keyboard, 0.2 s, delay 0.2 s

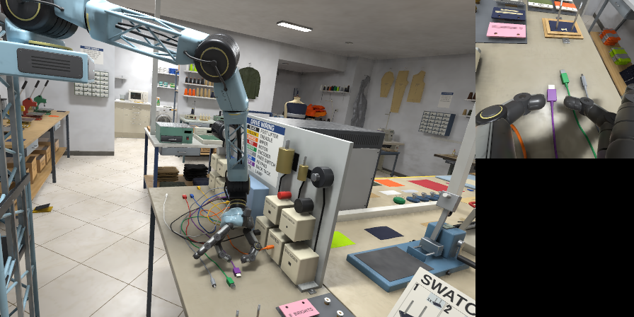R 56 529 767, 5 71 -70, -97 -14 -21, 30, tips 0 -28 158, 30 125 157, 0 26 160, -30 125 156. Base. Camera 565, 3 24 97, 99 -11 0

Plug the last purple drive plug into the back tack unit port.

> f5 x1
